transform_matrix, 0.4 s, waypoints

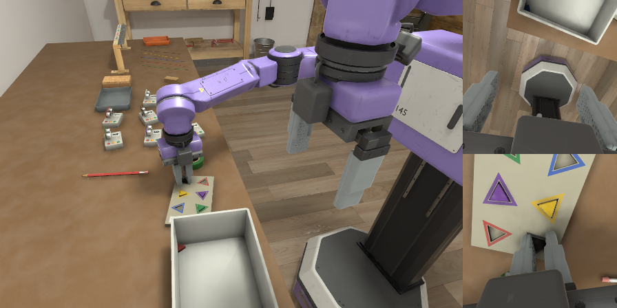R 678 -166 26, 0 0 -100, 100 7 0, 15. L 563 168 299, 0 0 -100, 0 -100 0, 94. Camera 763 374 520, -29 -74 -61, -94 35 2
right matrix: -0.072 0.997 0.000 0.678 0.997 0.072 0.002 -0.166 0.002 0.000 -1.000 0.026; gripper: 0.015
left matrix: 1.000 0.000 0.000 0.563 0.000 -1.000 0.000 0.168 0.000 0.000 -1.000 0.299; gripper: 0.094

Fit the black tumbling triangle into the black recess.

right matrix: -0.072 0.997 0.000 0.678 0.997 0.072 0.002 -0.166 0.002 0.000 -1.000 0.025; gripper: 0.030
left matrix: 1.000 0.000 0.000 0.562 0.000 -1.000 0.000 0.169 0.000 0.000 -1.000 0.299
